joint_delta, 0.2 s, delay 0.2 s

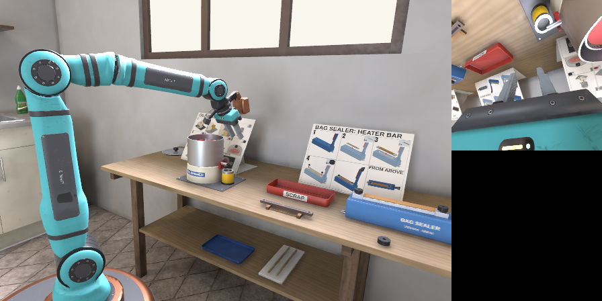R joints 3 -8 107 3 48 -7, 693 -25 239, 54 1 -84, -5 100 -2, 42. Base. Camera -78 -969 470, 59 77 -24, 80 -60 2

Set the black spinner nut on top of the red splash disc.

R593533493499477480500 B500500500
